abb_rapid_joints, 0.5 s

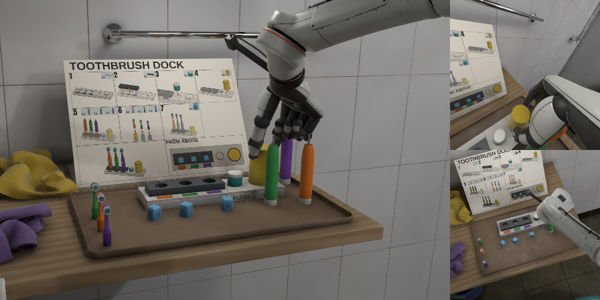R joints -4 -3 111 -58 61 87, 627 -63 908, 33 11 -94, 30 -95 0, 40, tips 21 24 176, 21 109 178, 9 62 105, -14 58 92, -31 56 82. Torso joints 288. Camera -197 671 1190, 77 -58 -26, -60 -80 3
MoveAbsJ [-4.0,-3.0,110.6,-57.6,60.6,87.5], vmax, fine, tool0;
g_MoveTo 40.0;
Set_thumb [20.8,24.0,176.5];
Set_index [20.9,109.0,178.1];
Set_middle [9.0,61.5,105.0];
Set_ring [-13.7,57.6,92.1];
Set_little [-30.7,56.1,81.5];
Set_torso [287.5];

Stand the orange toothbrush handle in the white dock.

MoveAbsJ [-6.3,-12.7,114.1,-63.9,67.9,99.5], vmax, fine, tool0;
g_MoveTo 39.9;
Set_middle [9.0,61.7,105.3];
Set_ring [-13.7,57.4,93.5];
Set_little [-30.4,56.0,84.1];
